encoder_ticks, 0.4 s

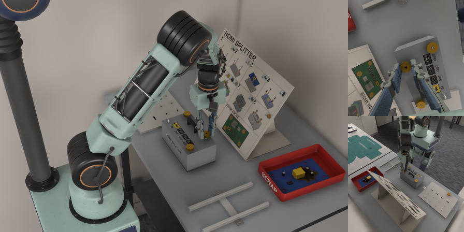R joints 9 36 42 110 -33 46 -35, 457 184 970, 1 0 -100, -100 8 -1, 24. Torso joints 420. Base. Camera -137 -770 1970, 34 69 -64, 89 -45 0
2156,2461,2523,3297,1667,2571,1650,24,420,0,0,2048

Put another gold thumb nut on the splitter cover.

2254,2527,2656,3296,1553,2622,1105,19,420,0,0,2048
